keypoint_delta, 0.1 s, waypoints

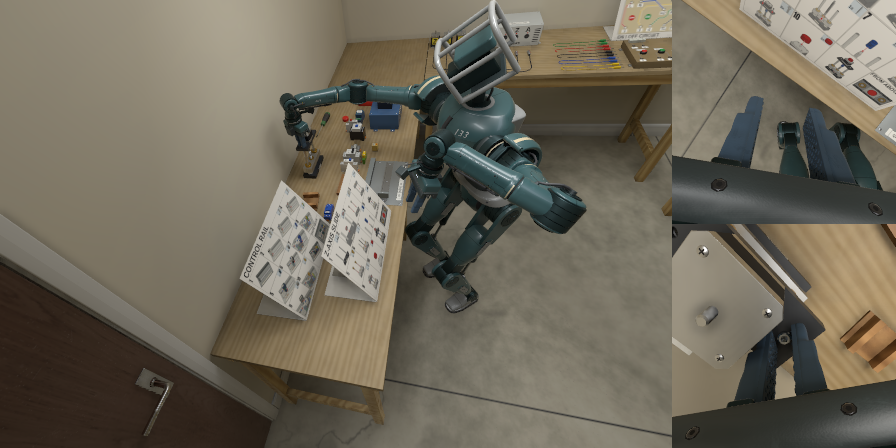R -298 901 1229, 2 100 4, 72 1 -69, 14. L 107 752 670, -30 95 -5, -17 0 99, 35. Base. Camera 1912, -12 76 63, 99 16 0

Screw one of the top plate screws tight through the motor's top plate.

R499501499499499507500500496 L501500500499500500499500500 B500500500
